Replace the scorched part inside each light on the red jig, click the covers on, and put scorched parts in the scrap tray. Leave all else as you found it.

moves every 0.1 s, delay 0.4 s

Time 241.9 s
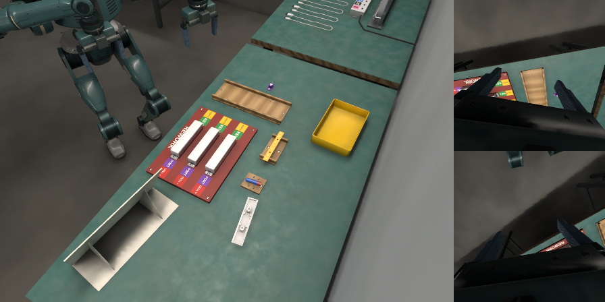C552 R399676480499600500580501560110e325632473 L478676517500600499579500561110e475633591

hold
B502499501
B508497503
B515494506
B523491509
B531489511
B538486514
B544484516
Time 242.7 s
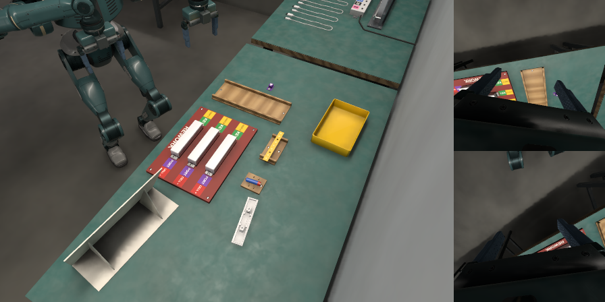C552 R400676478499600500579501561110e326632471 L479676515500600499579500561110e475633590

B549482518
B554480520
B559479522
B562478523
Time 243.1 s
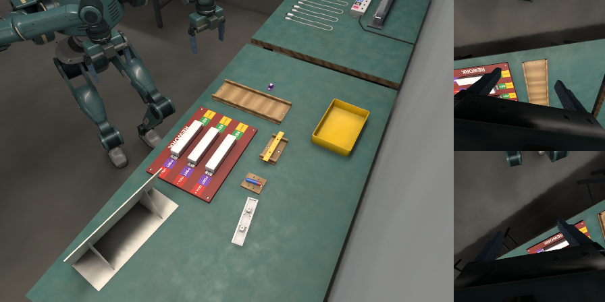C552 R409676466499600500577501564110e334632457 L487676505500600499577500564110e479633581

B564477524
B565476525
B566476525
B566476525
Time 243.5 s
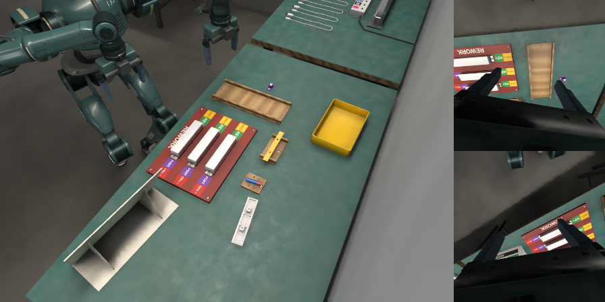C552 R424676445499600500573501568110e349632433 L499676489500600499573500569110e487633565

B565477524
B563477523
B559479522
B555480521
